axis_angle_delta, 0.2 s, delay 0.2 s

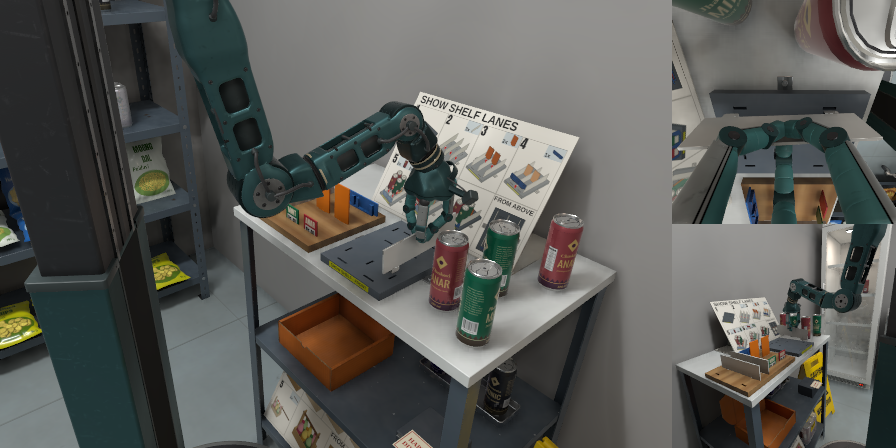R 454 124 91, -2 2 -100, -100 -7 2, 0, tips 0 -5 151, 5 3 150, -10 5 152. Base. Camera 190 -748 600, 9 87 -48, 100 -9 2

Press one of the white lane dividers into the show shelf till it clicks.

position: -0.1 0.1 -0.2; rotation: -0.72 0.69 -0.08 0.7; gripper: 5.4; thumb: 0.0 3.3 -3.0; index: -4.0 -2.3 -4.6; middle: 4.3 -2.5 -4.8
base: 0.0 0.0 0.0
